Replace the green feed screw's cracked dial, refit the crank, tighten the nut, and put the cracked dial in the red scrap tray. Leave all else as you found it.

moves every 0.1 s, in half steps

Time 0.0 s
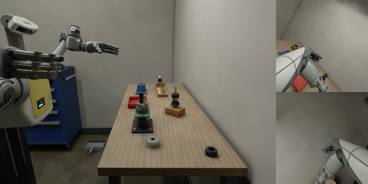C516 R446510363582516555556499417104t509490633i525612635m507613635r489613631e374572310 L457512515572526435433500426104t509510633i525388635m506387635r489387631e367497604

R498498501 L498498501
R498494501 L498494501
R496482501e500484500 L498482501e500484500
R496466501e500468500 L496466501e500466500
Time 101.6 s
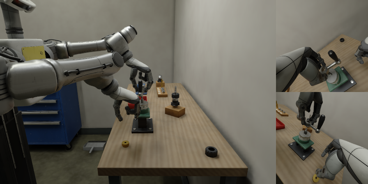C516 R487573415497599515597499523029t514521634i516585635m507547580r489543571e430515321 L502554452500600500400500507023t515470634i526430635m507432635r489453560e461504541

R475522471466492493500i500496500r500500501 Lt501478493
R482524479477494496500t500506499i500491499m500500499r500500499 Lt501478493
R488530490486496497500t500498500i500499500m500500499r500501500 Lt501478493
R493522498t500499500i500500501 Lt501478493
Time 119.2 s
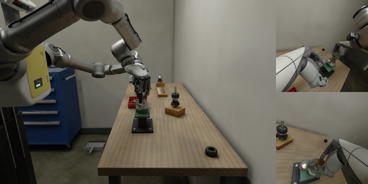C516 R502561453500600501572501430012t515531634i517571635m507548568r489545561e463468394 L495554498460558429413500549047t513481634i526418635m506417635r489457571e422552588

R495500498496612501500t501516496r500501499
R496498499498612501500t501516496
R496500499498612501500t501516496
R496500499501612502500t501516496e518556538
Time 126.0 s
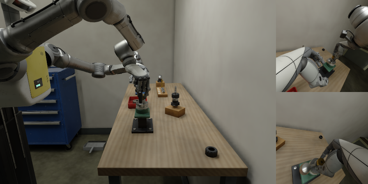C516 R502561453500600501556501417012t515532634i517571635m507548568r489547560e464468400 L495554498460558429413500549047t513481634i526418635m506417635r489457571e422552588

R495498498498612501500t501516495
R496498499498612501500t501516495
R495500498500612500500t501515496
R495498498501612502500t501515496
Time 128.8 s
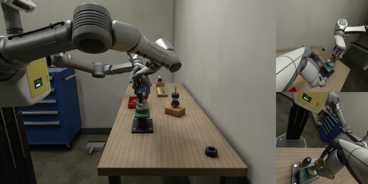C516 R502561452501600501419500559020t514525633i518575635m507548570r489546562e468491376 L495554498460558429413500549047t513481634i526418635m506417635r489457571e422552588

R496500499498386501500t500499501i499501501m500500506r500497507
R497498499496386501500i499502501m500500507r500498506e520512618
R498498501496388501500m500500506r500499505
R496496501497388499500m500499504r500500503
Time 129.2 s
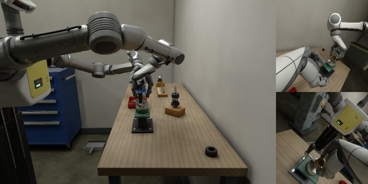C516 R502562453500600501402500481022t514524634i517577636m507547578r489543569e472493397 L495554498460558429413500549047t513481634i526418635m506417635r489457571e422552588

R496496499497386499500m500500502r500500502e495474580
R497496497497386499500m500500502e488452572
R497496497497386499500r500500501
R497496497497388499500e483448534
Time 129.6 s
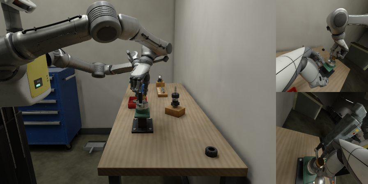C516 R502562453500600501448501414022t514524634i517577636m507547580r489544571e470484409 L495554498460557429413500549047t513481634i526418635m506417635r489457571e422552588

R499498496497388499500
R499496496497388499500
R499496498499388498500
R497496497499388498500
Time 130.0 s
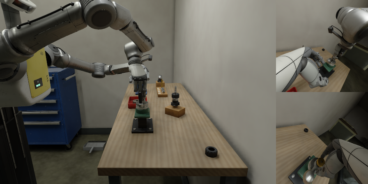C516 R502562453500600501518501402022t514524634i517577636m507547580r489544571e466473408 L495554498460557429413500549047t513481634i526418635m506417635r489457571e422552588

R497496497500388500500
R497496499500388500500
R499498498499390498500
R499498496501390497500
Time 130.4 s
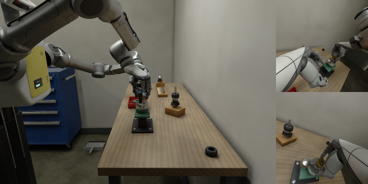C516 R502562453500600499590500457022t514524634i517577636m507547580r489544571e462466394 L495554498460557429413500549047t513481634i526418635m506417635r489457571e422552588

R497498497502390499500
R497498497501390502500t500503500i499496500e480512392
R499498496503390501500t501506500i500494500
R499498496503396501500i500493500e480522416
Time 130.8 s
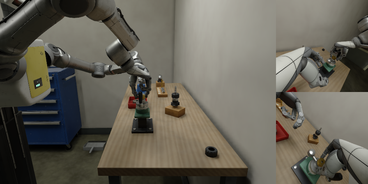C516 R501562453499600499593501537016t515528634i516574636m507547580r489544571e458468372 L495554498460558429413500549047t513481634i526418635m506417635r489457571e422552588

R501498496504418499500t501505500i500498500
R501498497504444499500t501504500i500498499
R501498497503472501500t500503499i500492498
Rt501510497i502486496m500500497r500500498
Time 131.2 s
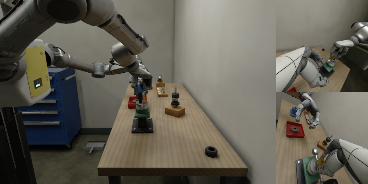C516 R502561453500600499574500567013t515530634i516572636m507547580r489544571e456472363 L495554498460558429413500549047t513481634i526418635m506417635r489457571e422552588

Rt501515495i502482495r500500497
Rt501512497i502487497m500500496r500500497
R497498499502508499500t501508498i501492498m500500497r500500497
R497498499500528500500t500508498m500500497r500500497e502476529
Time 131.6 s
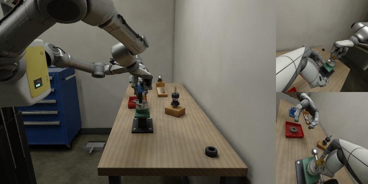C516 R502561453500600500577500563013t515530634i516571635m507547575r489544567e456472363 L495554498460558429413500549047t513481634i526418635m506417635r489457571e422552588

R496500499501552502500t501508498i501492498m500500497r500500497
R497500499500582500500t501509498m500500497r500500497e514476563
R497498499497604499500t500510498i501489498m500500497r500501497
R497498499497612499500t501511497i502487497m500500497r500501497
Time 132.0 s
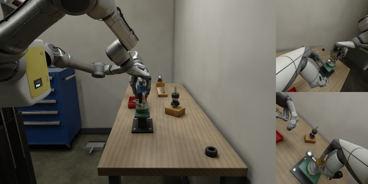C516 R502561453499600501599501516013t515531634i516571636m507547572r489544564e458466375 L495554498460558429413500549047t513481634i526418635m506417635r489457571e422552588

R497498499497612499500t501513497i502485496m500500497e526494612
R497498499497612499500t501515496i502483495m500501497r500501498
R497498499498614501500t501517495i502482494
R495500498498614501500t501517495r500501499
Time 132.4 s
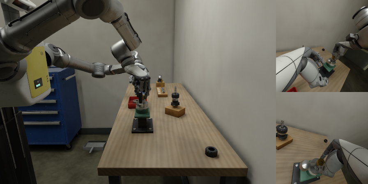C516 R502561453500600501571501430013t515531634i516570636m507548568r489545561e463466396 L495554498460558429413500549047t513481634i526418635m506417635r489457571e422552588

R495500498498612501500t501517495r500501499e521538580
R496498499499612503500t501517495i503483495
R496498499499612503500t501517495
R495498498500610500500t501517495i503482495
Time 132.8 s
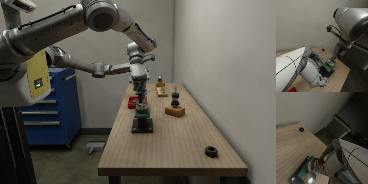C516 R502561452500600500496500400012t515531634i517571636m507548568r489546560e467475409 L495554498460558429413500549047t513481634i526418635m506417635r489457571e422552588

R496498499500610500500t501517495
R496498499501610502500t501517495
R496500499500612500500t501516495e514552493
R496500499500610500500t501516495
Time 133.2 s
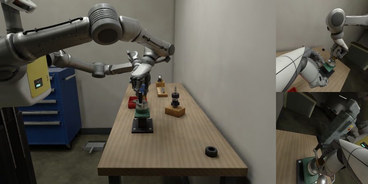C516 R502562452500600499423500436012t515531634i517571636m507548568r489546560e470486410 L495554498460558429413500549047t513481634i526418635m506417635r489457571e422552588

R494498500502610499500t501516495
R496498499502610499500t501516495
R496500499502612499500t502517495
R496498499502612499500t502517495
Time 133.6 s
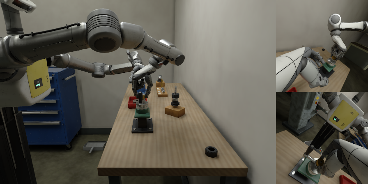C516 R502562452500600499401500513013t515530634i517570636m507548568r489546560e472492396 L495554498460558429413500549047t513481634i526418635m506417635r489457571e422552588

R497498499502610499500t501515496i501485495
R498498501502610499500t501512497i501489497m500500499
R498498501502612499500t501508498i500493498
R497498499504612499500t501510498
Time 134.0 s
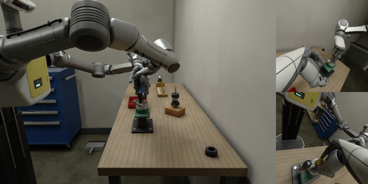C516 R502562452500600498442501582014t515529634i516570635m507548567r489546560e467489375 L495554498460558429413500549047t513481634i526418635m506417635r489457571e422552588

R497498499504612499500t502512497i501491498
R498498501502612499500t502514497i502490498e458446443
R498498501502604499500t501509498i501493498
R497498499501582497500t500502500i500498500
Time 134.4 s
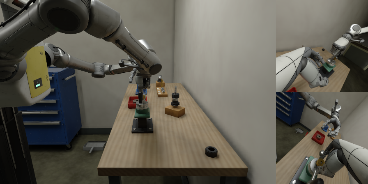C516 R502562453499600500517500599014t515529634i517570636m507548567r489546560e458478362 L495554498460558429413500549047t513481634i526418635m506417635r489457571e422552588

R497498499501548497500t500499500i499501500
R497498499499500498500
R499500498499456498500t500499500i500501500
R501502497500420500500
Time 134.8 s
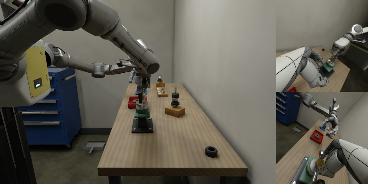C516 R502562453500600500508500600017t515527634i516572636m507548567r489546560e457476362 L495554498460558429413500549047t513481634i526418635m506417635r489457571e422552588

R499500498500398500500t499497500i500504500
R497500499500388500500t499496499i500506499m500499505r500498504
R496500501500386500500m500499506r500497507
R496498501498388501500t500499500m499500506r500497507e545536605
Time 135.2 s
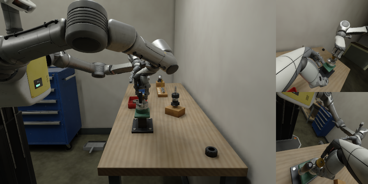C516 R502562452501600501441500581022t514524634i516577635m507547571r489544564e466490371 L495554498460558429413500549047t513481634i526418635m506417635r489457571e422552588

R496498501498388501500m499500507r500499506
R498498501498386501500m500500506r500500504
R497498499498386501500i500499500m500500502
R496498499497386499500m500500502r500500502e510496609
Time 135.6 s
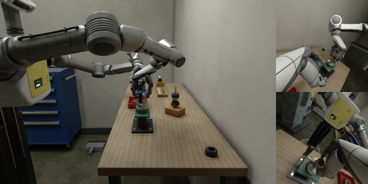C516 R502562452500600502400500501023t514524634i516578635m507547578r489543570e472494392 L495554498460558429413500549047t513481634i526418635m506417635r489457571e422552588

R496498499497388499500m500500502
R496496499496388499500
R497496499495386498500e488458572
R499496498497386497500e483442557
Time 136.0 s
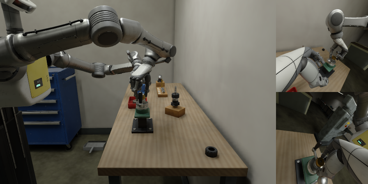C516 R502562453500600501432501427022t514524634i516578635m507547580r489543571e471488408 L495554498460557429413500549047t513481634i526418635m506417635r489457571e422552588

R499496496497388499500
R497496497497386499500
R497498497499386498500e482448498
R499496496499388498500
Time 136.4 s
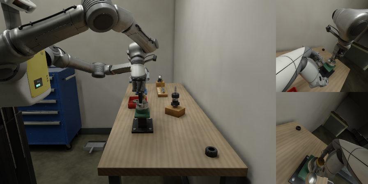C516 R502562453500600501508501400022t514524634i516578635m507547580r489543571e467475410 L495554498460557429413500549047t513481634i526418635m506417635r489457571e422552588

R499496496499388498500
R499496498499388498500e487470447
R497496499499390498500
R497496499500390500500
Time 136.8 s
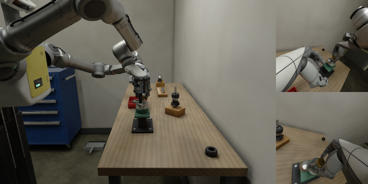C516 R502562453500600500573500431022t514524634i516578635m507547580r489543571e463467398 L495554498460557429413500549047t513481634i526418635m506417635r489457571e422552588

R497498497500390500500
R499498496502390499500
R499498496502388499500t500502500i500499500e479510395
R499498496503388501500t501505500i500496500
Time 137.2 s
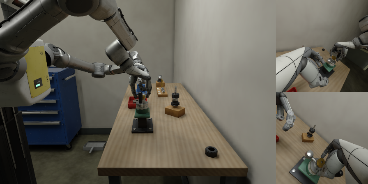C516 R502562453500600499598501518021t514525634i516577635m507547580r489543571e459466378 L495554498460558429413500549047t513481634i526418635m506417635r489457571e422552588

R497500497503396501500e480522416
R501498496504418501500t501504500i500496500
R501496497504446501500t501504500i500496500
R501498497504474501500i500496500
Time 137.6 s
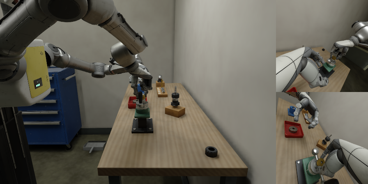C516 R502562453500600499575501566014t515529634i516573635m507547580r489543571e456471364 L495554498460558429413500549047t513481634i526418635m506417635r489457571e422552588

Rt500499500i500496500
R499500498502500499500t500504499i500496499
Rt501511497i501491497m500500498r500501497
Rt501518495i502485495m500500496r500500497
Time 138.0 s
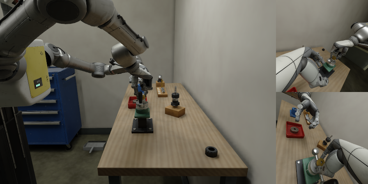C516 R502562453500600500575500567013t515530634i516571635m507547579r489543571e456472362 L495554498460558429413500549047t513481634i526418635m506417635r489457571e422552588

R497498499t501518495i502485496r500500497
Rt501517495m500500497r500500497
R497498499500516500500t501517495m500500497r500500497e502482523
R497498499498538501500t501517496m500500497r500500497
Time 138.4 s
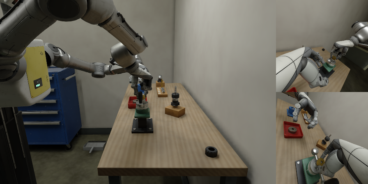C516 R502562452500600500580500560012t515531634i516571635m507547574r489543566e456470364 L495554498460558429413500549047t513481634i526418635m506417635r489457571e422552588

R498498501498564501500t501516496m500500497r500501497
R498500501500588500500t501516495m500500497r500501497
R497498499499600498500t501516495m500500497r500501497
R497498499497604499500t501516495m500500497
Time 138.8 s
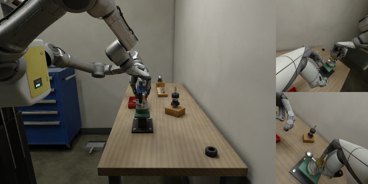C516 R502562453500600501600500500012t515531634i516571635m507547570r489545562e458464378 L495554498460558429413500549047t513481634i526418635m506417635r489457571e422552588

R498498501498604501500t501516495m500501497r500501498e522496607
R497498499498604501500t501516495
R497498499497604499500t501516495r500502499
R497500497498604501500t501516495
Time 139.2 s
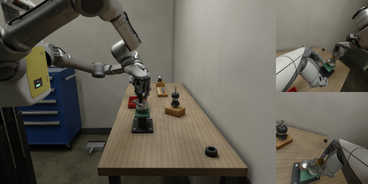C516 R502562453500600501578500438013t515531634i516571635m507548568r489546561e462464398 L495554498460558429413500549047t513481634i526418635m506417635r489457571e422552588

R497500497499604503500t501516495
R495498498499604503500t501516495
R495498498498602501500t501516496e518546551
R496498499500602500500t501515496
